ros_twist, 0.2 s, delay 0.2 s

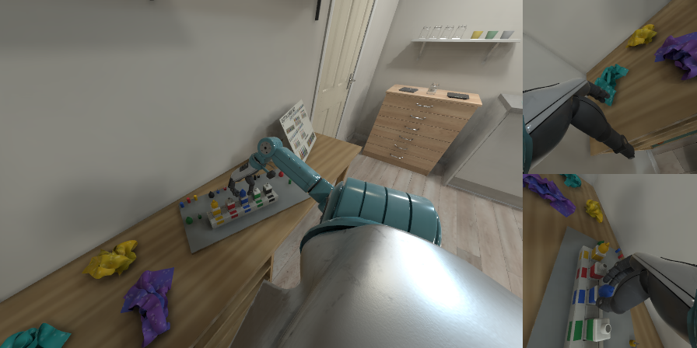R 427 -473 886, 0 -1 -100, 87 50 -1, 31, tips 15 24 124, 24 70 126, 6 70 126. L 373 179 914, -6 0 -100, -100 0 6, 96, tips 15 12 123, 21 -106 124, 4 -106 125. Base. Head -60 38. Camera 113 -75 1370, 39 -68 -61, -87 -50 0

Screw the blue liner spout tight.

right_twist: {linear: {x: 0.002, y: -0.001, z: 0.001}, angular: {x: 0.02, y: -0.01, z: 1.76}}
right_gripper: {position: 0.030}
right_thumb: {thumb_x: 0.000, thumb_y: 0.015, thumb_z: 0.000}
right_index: {index_x: 0.000, index_y: -0.017, index_z: 0.000}
right_middle: {middle_x: 0.000, middle_y: -0.018, middle_z: 0.000}
left_twist: {linear: {x: 0.000, y: 0.000, z: 0.000}, angular: {x: 0.00, y: 0.00, z: 0.00}}
left_gripper: {position: 0.096}
left_thumb: {thumb_x: 0.000, thumb_y: 0.000, thumb_z: 0.000}
left_index: {index_x: 0.000, index_y: 0.000, index_z: 0.000}
left_middle: {middle_x: 0.000, middle_y: 0.000, middle_z: 0.000}
cmd_vel: {linear: {x: 0.000, y: 0.000}, angular: {z: 0.00}}
head: {pan: 0.00, tilt: 0.00}
